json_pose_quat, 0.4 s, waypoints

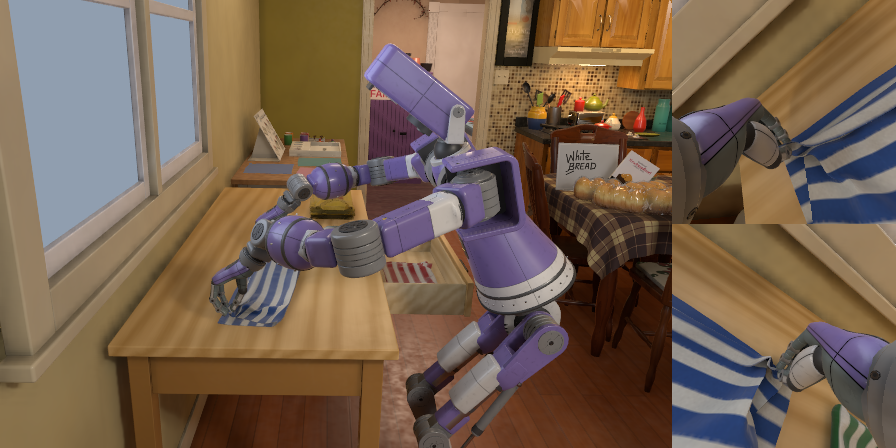R 589 -349 831, -1 0 -100, 100 -8 -1, 0, tips 15 46 121, 21 57 125, 5 54 124, -13 54 122. L 626 121 837, 0 0 -100, -99 13 0, 0, tips 16 -43 122, 21 -57 125, 4 -57 124, -13 -55 122. Base. Camera 387 1363 1450, -1 -95 -30, -100 0 2
{"right": {"position": [0.589, -0.349, 0.831], "rotation": [0.004, -0.734, -0.679, 0.001], "gripper": 0.000, "thumb": [0.015, 0.046, 0.121], "index": [0.021, 0.057, 0.125], "middle": [0.005, 0.054, 0.124], "ring": [-0.013, 0.054, 0.122]}, "left": {"position": [0.626, 0.121, 0.837], "rotation": [0.001, 0.660, -0.751, -0.002], "gripper": 0.000, "thumb": [0.016, -0.043, 0.122], "index": [0.021, -0.057, 0.125], "middle": [0.004, -0.057, 0.124], "ring": [-0.013, -0.055, 0.122]}, "base": [0.000, 0.000, 0.000]}

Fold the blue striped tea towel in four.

{"right": {"position": [0.581, -0.357, 0.857], "rotation": [0.004, -0.732, -0.681, 0.001], "thumb": [0.017, 0.052, 0.118], "index": [0.021, 0.050, 0.122], "middle": [0.004, 0.054, 0.124]}, "left": {"position": [0.618, 0.126, 0.860], "rotation": [0.001, 0.660, -0.751, 0.004], "thumb": [0.017, -0.052, 0.118], "index": [0.020, -0.049, 0.122], "middle": [0.004, -0.055, 0.124]}, "base": [-0.001, 0.000, 0.000]}
